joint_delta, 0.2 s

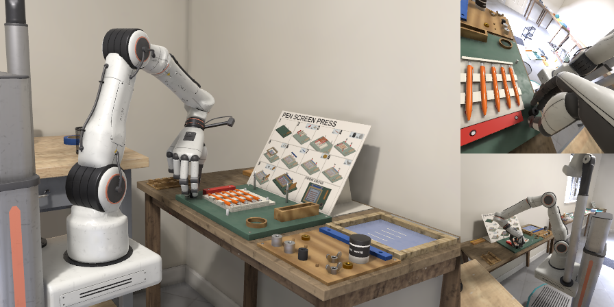R joints -23 15 105 -49 119 127, 432 101 36, 0 1 -100, -79 -61 -1, 26, tips 21 41 176, 34 89 178, 8 88 178, -14 60 83, -31 57 75. Torso joints 351. Base. Camera -464 -1100 455, 64 74 -20, 76 -65 3

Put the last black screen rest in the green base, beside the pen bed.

R500500500499501499501t500502500i500501500m501501500r500495506l501499505
